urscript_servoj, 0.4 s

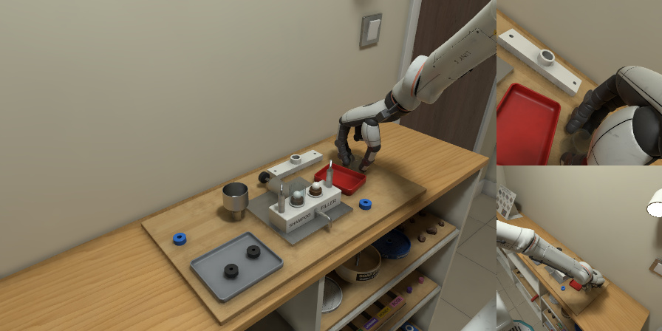R joints 31 18 112 44 28 -81, 616 -229 44, 2 -1 -100, 100 1 2, 28, tips 22 40 177, 34 87 178, 9 90 178, -14 60 84, -31 58 76. Torso joints 504. Base. Camera 63 507 577, 70 -49 -52, -59 -81 -4
servoj([0.5400, 0.3147, 1.9583, 0.7675, 0.4865, -1.4209])
rq_move(204)
set_thumb([0.022, 0.040, 0.177])
set_index([0.034, 0.087, 0.178])
set_middle([0.009, 0.090, 0.178])
set_ring([-0.014, 0.060, 0.084])
set_little([-0.031, 0.058, 0.076])
set_torso([0.504])
set_base([0.000, 0.000, 0.0000])

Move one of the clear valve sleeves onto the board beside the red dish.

servoj([0.5379, 0.3139, 1.9612, 0.7664, 0.4779, -1.4077])
rq_move(201)
set_thumb([0.022, 0.039, 0.177])
set_index([0.034, 0.088, 0.178])
set_middle([0.009, 0.091, 0.178])
set_ring([-0.014, 0.060, 0.083])
set_little([-0.030, 0.058, 0.076])
